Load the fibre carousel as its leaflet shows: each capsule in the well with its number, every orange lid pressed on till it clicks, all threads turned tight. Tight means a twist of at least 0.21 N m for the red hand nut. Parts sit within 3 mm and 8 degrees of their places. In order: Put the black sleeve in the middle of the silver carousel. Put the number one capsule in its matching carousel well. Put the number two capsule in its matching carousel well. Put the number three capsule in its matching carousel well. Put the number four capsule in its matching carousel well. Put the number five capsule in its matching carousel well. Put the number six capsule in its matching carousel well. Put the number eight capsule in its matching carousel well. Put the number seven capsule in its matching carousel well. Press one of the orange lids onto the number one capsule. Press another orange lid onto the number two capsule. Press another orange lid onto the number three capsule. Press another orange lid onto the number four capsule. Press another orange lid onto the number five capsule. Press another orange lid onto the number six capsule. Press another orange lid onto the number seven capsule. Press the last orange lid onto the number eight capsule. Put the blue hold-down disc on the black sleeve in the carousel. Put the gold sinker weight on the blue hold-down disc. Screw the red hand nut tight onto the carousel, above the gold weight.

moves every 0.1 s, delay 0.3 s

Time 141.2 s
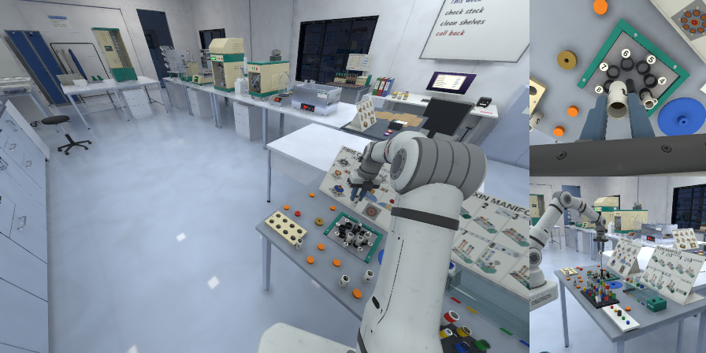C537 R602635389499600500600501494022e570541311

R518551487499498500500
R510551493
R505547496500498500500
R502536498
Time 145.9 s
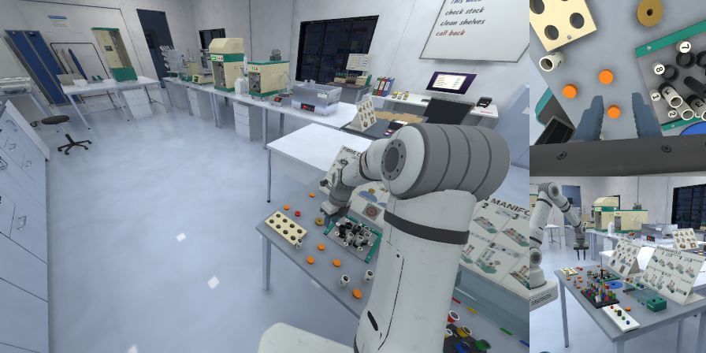C537 R568649368500600500588500548032e554530299

R463524493500492501500
R474522495500494501500
R484518496500496500500
R494510498
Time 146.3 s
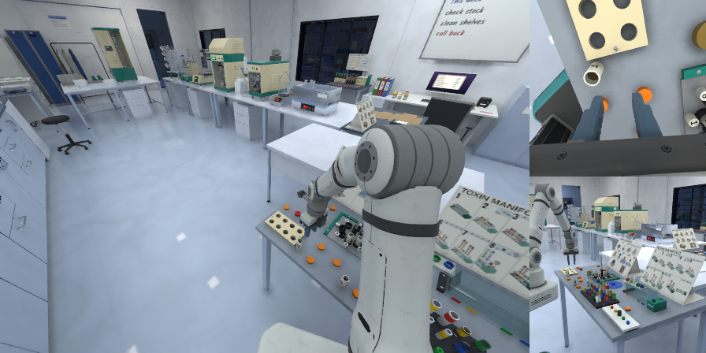C537 R546660364501600500580500560032e546532302

R498503499500499500500
hold
hold
hold
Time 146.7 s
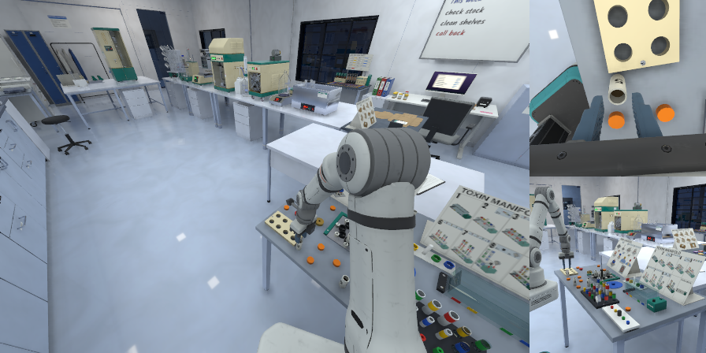C537 R538667362501600500576500565032e542535307

R501510500
R501519500
R500521500
R500514500
R500507499
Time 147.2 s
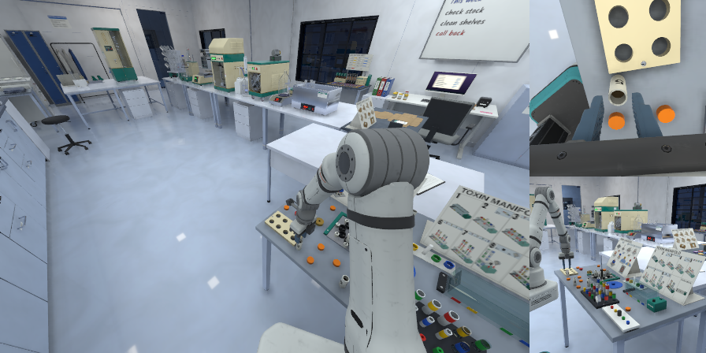C537 R538668362500600500575500566032e542535308

hold
hold
R500500500500500500485
hold
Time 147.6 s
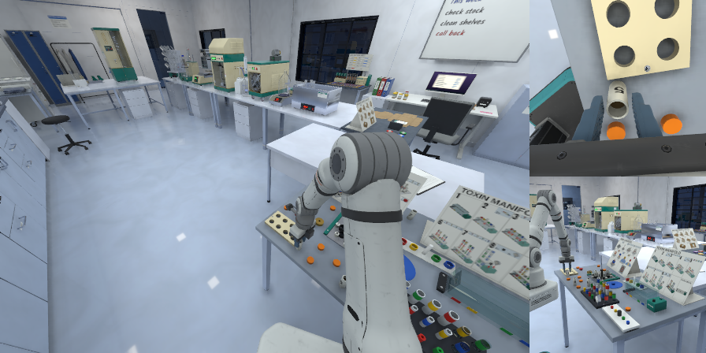C537 R539675362500600500575500566032e542539312

hold
hold
hold
hold
R500499500500500500493
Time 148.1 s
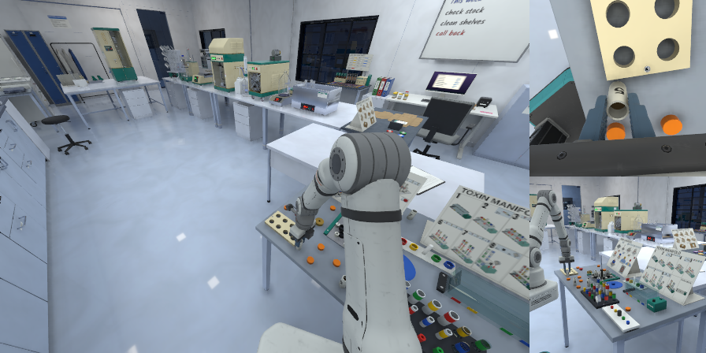C537 R539675362500600500575500566023e542539312

R500499500500500500504
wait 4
R500487500
R502473501
R514463504
R528463508500499500500
R539467513
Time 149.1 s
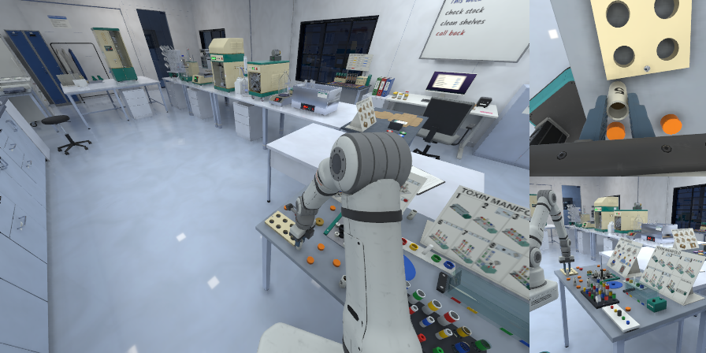C537 R539673362500600500575500566023e542538311

R544471514500499500500
R546475515500499500500
R547476515
R548477515500499500500
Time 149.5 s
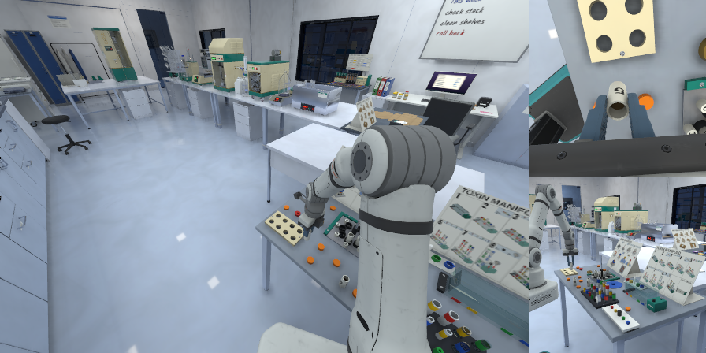C537 R548659365500600500575500566023e547532303

R548477515
R548477515500499499500
R547477515500499499500
R547477515
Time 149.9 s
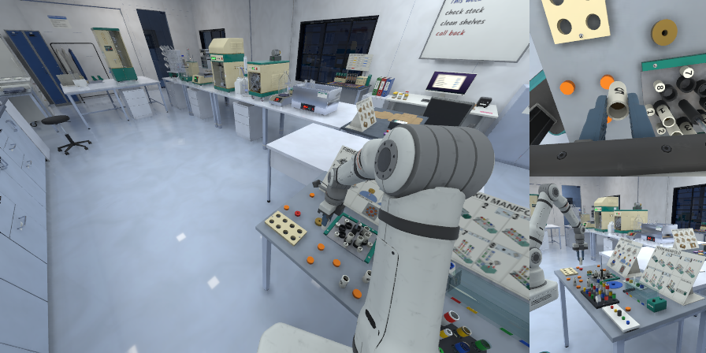C537 R567649371499600500574500567023e555532301

R548478515500499500500
R549482516
R548491515500499500500
R544510514500499499500
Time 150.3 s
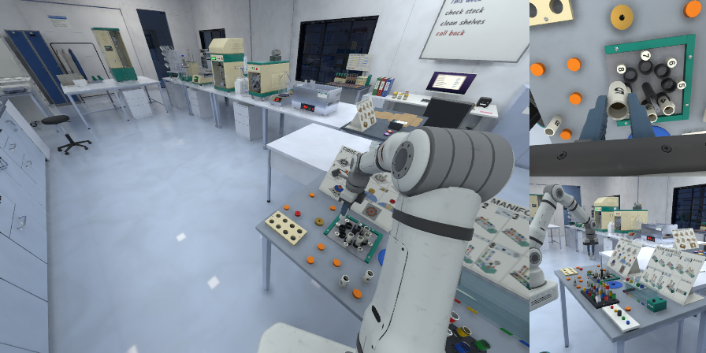C537 R587639377500600500573500568023e563533302

R537529511500499499500
R525544508
R516550505501499500500
R508549503
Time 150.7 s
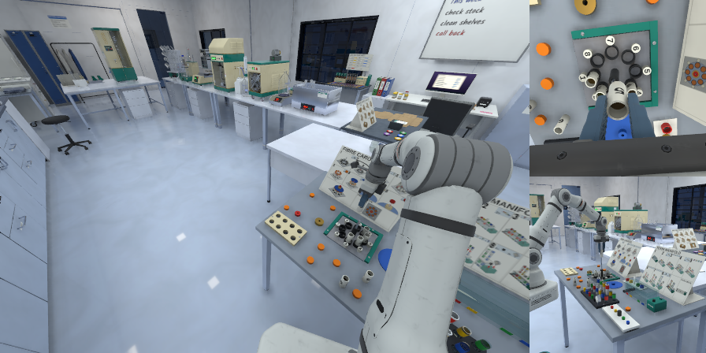C537 R606636384499600500572501569023e572539307

R504544501500499500500
R501535500
R500525499
R500512499
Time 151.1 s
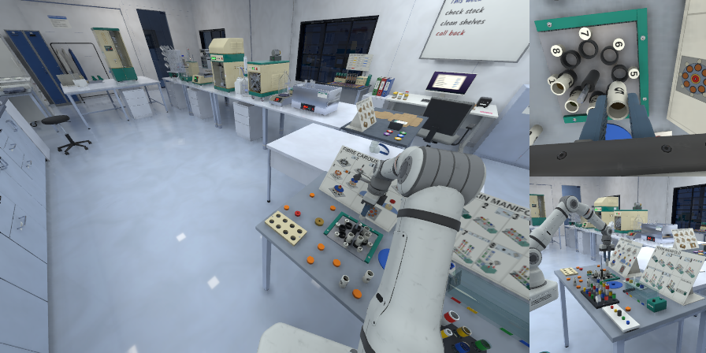C537 R614655386500600500571500570023e579549315

R500504499
hold
hold
R500504501
